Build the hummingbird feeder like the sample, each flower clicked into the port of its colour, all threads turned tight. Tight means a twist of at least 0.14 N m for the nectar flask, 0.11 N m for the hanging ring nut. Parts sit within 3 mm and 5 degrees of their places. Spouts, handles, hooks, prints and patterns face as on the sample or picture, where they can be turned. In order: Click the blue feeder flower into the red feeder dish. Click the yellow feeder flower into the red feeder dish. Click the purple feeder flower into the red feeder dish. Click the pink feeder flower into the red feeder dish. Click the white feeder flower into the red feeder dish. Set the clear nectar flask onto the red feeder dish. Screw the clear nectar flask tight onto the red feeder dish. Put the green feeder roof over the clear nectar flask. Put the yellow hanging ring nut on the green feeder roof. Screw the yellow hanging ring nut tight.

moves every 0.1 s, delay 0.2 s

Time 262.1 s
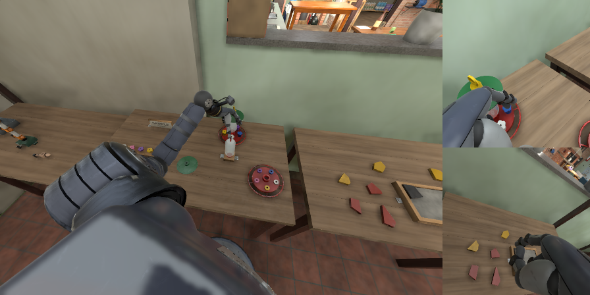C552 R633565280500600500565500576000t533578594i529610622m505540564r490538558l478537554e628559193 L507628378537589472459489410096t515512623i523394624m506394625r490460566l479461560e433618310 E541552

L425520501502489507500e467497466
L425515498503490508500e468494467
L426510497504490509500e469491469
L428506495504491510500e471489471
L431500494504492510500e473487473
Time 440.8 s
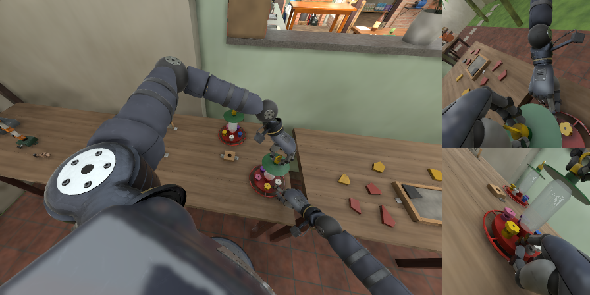C552 R570673310489595528467469589000t533578594i529610621m505540564r490538558l478537554e608605206 L557626335500600501416499554017t516470624i524439625m506437625r490458556l478458551e464550355 E541552

Ri498481505 L502501502500552500500
L502500502500554500500
L502500502500554501500e552504485
L502500502500555501500
L502500501500555501500t499486496i498507498r500499500e549498479
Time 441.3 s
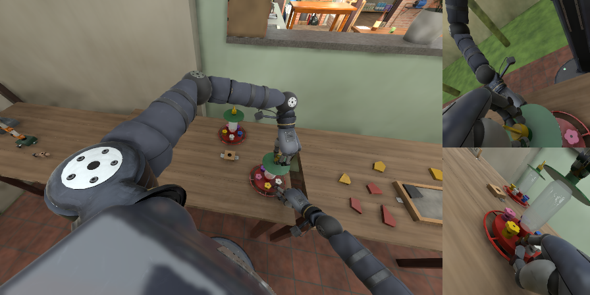C552 R570672310489595529467469589000t533578594i528610621m505540564r490538558l478537554e608605206 L557625335501600501491499600017t516470624i524439625m506437625r490458556l478458551e480558352 E541552

L502500500500555501500t500494498i499503499m500503498
L502500500500554501500t500501500i500499500m500499500r500501500e538492480
L502500501500547501500t500501500i501498500m500498500r500501500
Ri499481504 L501500501501536501500t500502500i500497500m500497500
L501500501501521501500t499503500i500496500m500496500
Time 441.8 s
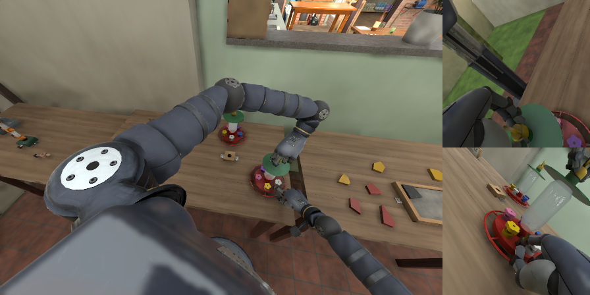C552 R570673310489595529467469589000t533578594i528610621m505540564r490538558l478537554e608605206 L557626335501600499583499556021t517472624i524437625m506436625r490458556l478458551e506557341 E541552

L500500501500508501500t499504500i500495500m500496500r500500503l500501501
L501501501500502501500t499502500i500496500m500497500r500501503l500502505
Ri498481505 Lr500501507l500501504
L501501500l501502504
Lr500500503l501501504
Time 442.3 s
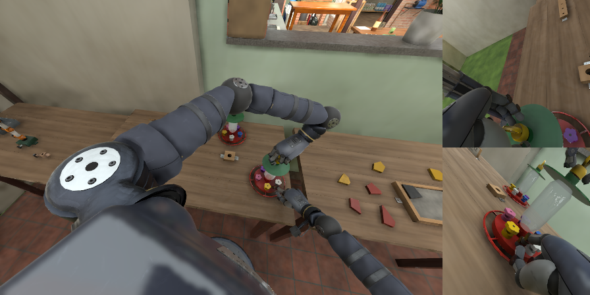C552 R570673311489595529467469589000t533578594i529609621m505540564r490538558l478537554e608605206 L558626335500600500592500539030t515476624i524431625m506431625r490459560l478460555e508557339 E541552

Lr500500502l501500504
Lr500500502l500500502
Lr500500502l500500501
Lr500500502
hold
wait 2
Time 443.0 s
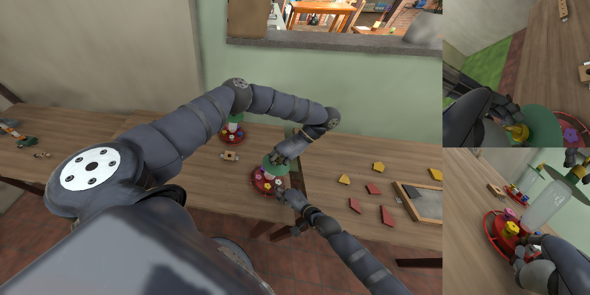C552 R570673310489595529467469589000t533578594i529610621m505540564r490538558l478537554e608605206 L557626335500600500592500539030t515476624i524431625m506431625r490460566l478461559e508557340 E541552

hold
Ri498482505
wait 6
L501501501500489500500
L501501501500475500500
L501501502500461500500e483504510
L500501502500451500500
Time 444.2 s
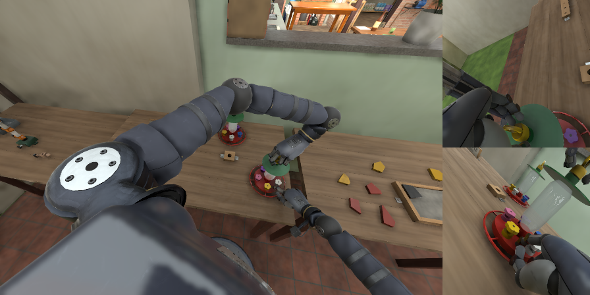C552 R570673311489595529467469589000t533578594i529610621m505540564r490538558l478537554e608605206 L558626335500600500587500550030t515476624i524431625m506431625r490460566l478461559e507558341 E541552

L500501501500446500500e464503519
L499501501499445499500
L500500501499445499500e451499521
L500501500499445500500
L500500500500445500500
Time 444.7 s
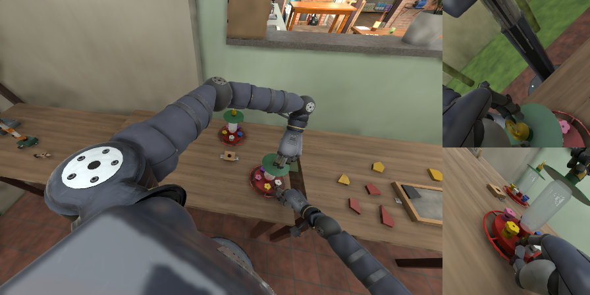C552 R570674310489595529467469589000t533578594i529610621m505540564r490538558l478537554e608605206 L557626335500600501522499597030t515476624i524431625m506431625r490460566l478461559e492560348 E541552

L501499501500446499500e451491510
L500500501500451499500
Re498500504 L500501500500456499500e473475504
L501502499500461499500
Ri499483504 L502500500500467499500
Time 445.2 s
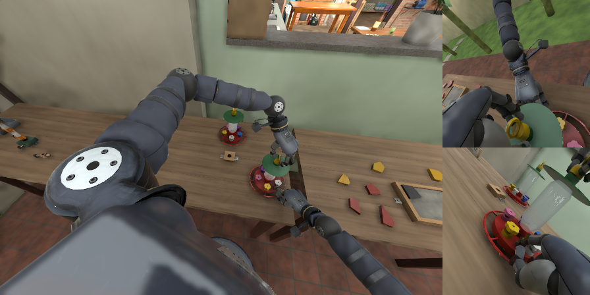C552 R570674310489595529467469589000t533578594i528609622m505540564r490538558l478537554e608605206 L557627335499600501425499567030t515476624i524431625m506431625r490460566l478461559e466554354 E541552

L501500501500473500500
L501500501499475500500
L501501500499475500500e501491499
Ri499483505 L501501500499473500500
L501501501500471500500
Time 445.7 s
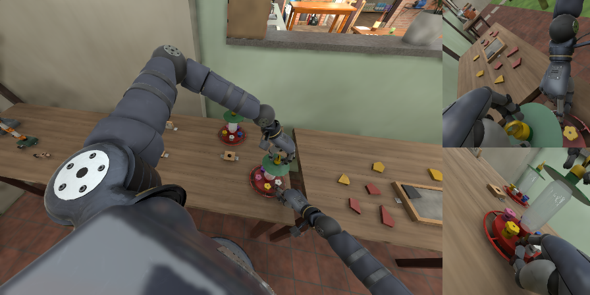C552 R570674310489595529467469589000t533578594i529610621m505540564r490538558l478537554e608605206 L557626335500600500401500517030t515476624i524431625m506431625r490460566l478461559e464542354 E541552

L502500502500470500500
L502500502500466500500
L502501501500457500500e517516500
L502501501500449500500
Ri499482504 L502500501500445500500
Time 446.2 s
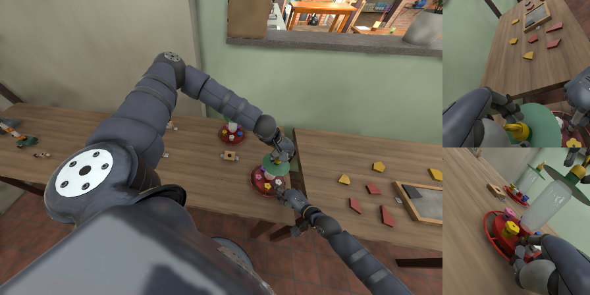C552 R570673310489595529467469589000t533578594i529610621m505540564r490538558l478537554e608605206 L557625335500600500408499460030t515476624i524431625m506431625r490460566l478461559e467550354 E541552

L502501501500445501500e547514490
L502502501500445501500
L502501501501448501500t500495500i500505500m500504500e544514485
L500501500500458501500
L500501501500471501500t500495500i500505500m500505500e524501490
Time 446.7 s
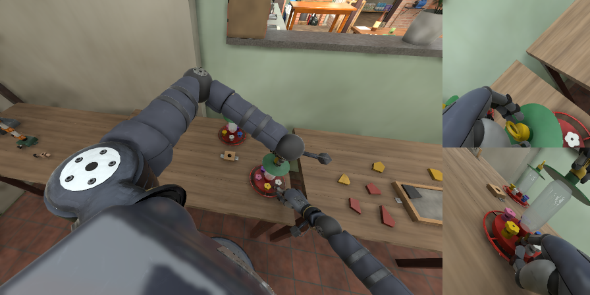C552 R570674310489595529467469589000t533578594i529609621m505540564r490538558l478537554e608605206 L558626335501600499475500403030t515476624i524431625m506431625r490460566l478461559e484557351 E541552

Ri498483505 L500502501500485501500t500496500i500505500m500505500
L501501501500499501500t500501500i500505500m501500500e505490499
L501501501499513501500t500499500i499501500m500501500
L501501501499527500500t501492498i499502499m500504499r500500499
L500501501499541500500t501486496i499504498m500507497r500500497l501500497
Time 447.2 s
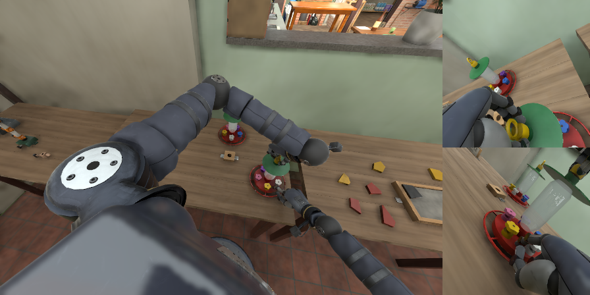C552 R570673310489595529467469589000t533578594i529610621m505540564r490538558l478537554e608605206 L558625335500600500516500401021t515472625i524438626m506435625r490460566l478461559e494556348 E541552

L499501501500550500500i499505498
L499500501500554500500t500487496i499506498r500500497
L500500501500555500500t499486496i499507498m499507498r500500497l501499497e454489510
L500500501500556500500t499485495i499508498m499508497r500500497e458485506
L499500501499553499500r500500497l500500498
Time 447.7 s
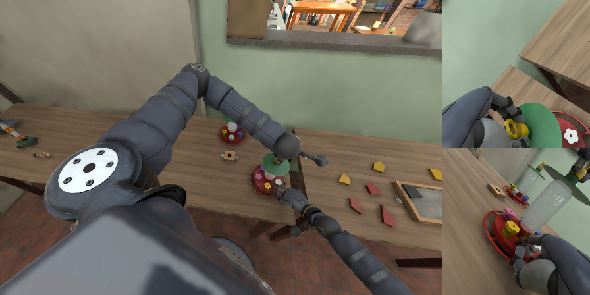C552 R570673310489595529467469589000t533578594i529610621m505540564r490538558l478537554e608605206 L558625335499600500446500416017t517469624i524438625m507436625r490460563l479461556e478552353 E541552

L500500502499543499500r500500497l500500498e480482501
L500500502499534500500
Ri498482504 L500500501499530500500
L501500501499528500500r500499498l500499499
L501500503500524500500e506489498
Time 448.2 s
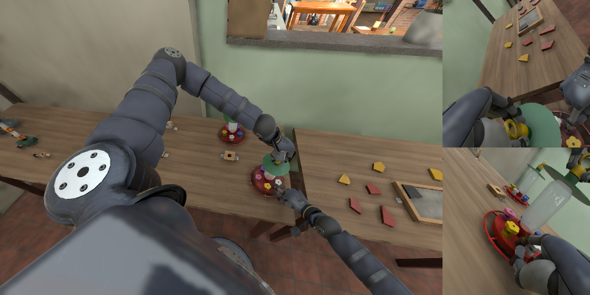C552 R570673310489595529467469589000t533578594i529610621m505540564r490538558l478537554e608605206 L557626334499600501400499492016t516469624i524438625m506436625r490460558l479460553e465541354 E541552

L502500503500522500500t499490497i499505498m500506498l500499499e498511501
L501500502500523500500t499489497r499499499l500499499e492527503
Ri498482505 L501500502500523500500t499487496i499505498e492533503
L501500502500528500500t499485495i499506498m500507497r500498499e496539501
L501500502500537500500t499484495i499507498m500508497e506545498
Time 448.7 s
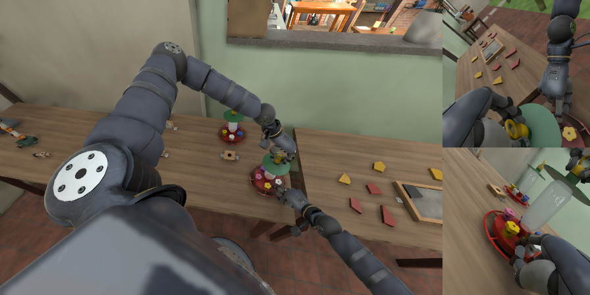C552 R570672311489595529467469589000t533578594i529610621m505540564r490538558l478537554e608604206 L557625335500600501407499536017t516470624i524439625m506436625r490459556l478459551e464547355 E541552

L501500502499544500500
L501500502499550500500
L501500501500554500500
L501500501501555501500e552504488
L501500501501556501500e554497485
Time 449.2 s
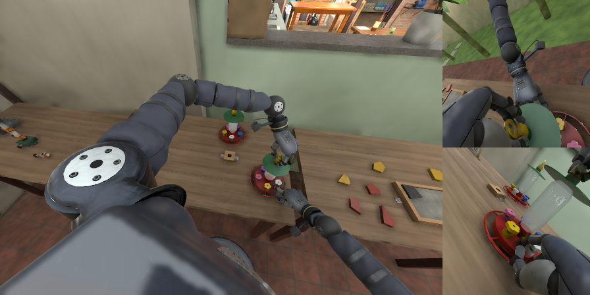C552 R570674310489595528467469589000t533578594i529610621m505540564r490538558l478537554e608605206 L557626335501600500448500586017t515469624i524439625m506436625r490457556l478458551e471562353 E541552

L501500501500556501500e553492482
L501500501501556501500t500489497i499505499m500506498
L501500501501556501500t500497499i500501499m500502499e542492479
L501500501501553501500t500501500i500499500m500499500
L501500501501543501500t500502500i500497500m500497500
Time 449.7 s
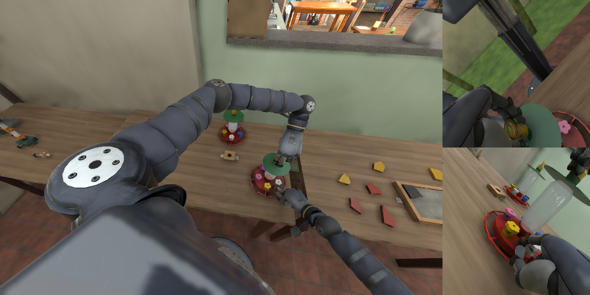C552 R570673310489595529467469589000t533578594i529610621m505540564r490538558l478537554e608605206 L557626335502600499555500583017t515470624i524439625m506436625r490457556l478458551e501560343 E541552

L501500501501531501500t499503500i500496500m500496500
L500501502501517501500t499503500i500496500m500496500
L500501502t499502500m500497500
Ri498481506 Li500497500r500500501l500500501
Lr500501504l500500502
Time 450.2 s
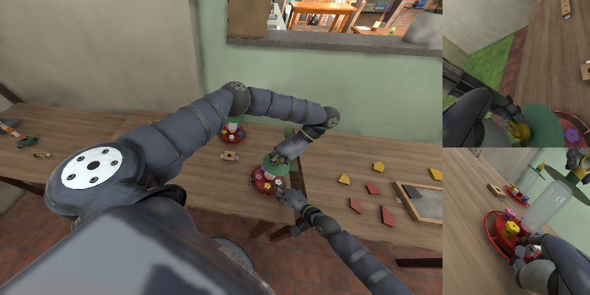C552 R570673310489595529467469589000t533578594i529610621m505540564r490538558l478537554e608605206 L558626335501600499592500540025t515474624i524434625m506432625r490457556l478458551e508559340 E541552

Lt500501500r500501503l500501503
Ri498481505 Li500499500r500503504l501502505
Ri498480505 Lr500502504l500501504
L500501502i499499500r500502504l500500503
Ri498480504 Lr500500502l500500502
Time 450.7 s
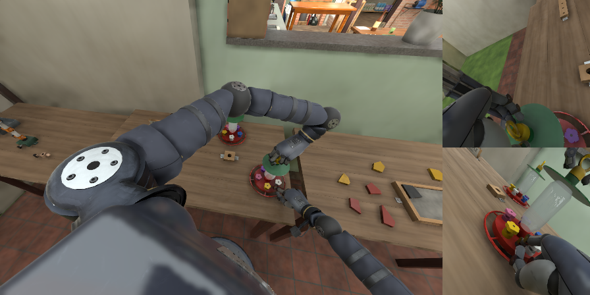C552 R570673310489595529467469589000t533578594i529610622m505540564r490538558l478537554e608605206 L558626335500600500592500539029t515475624i524431625m506431625r490459560l478460554e508559340 E541552

Lr500500502
Ri498482504 Lr500500502l500500501
Ll500500501
Ri498483504 Lr500499502l501501502
hold
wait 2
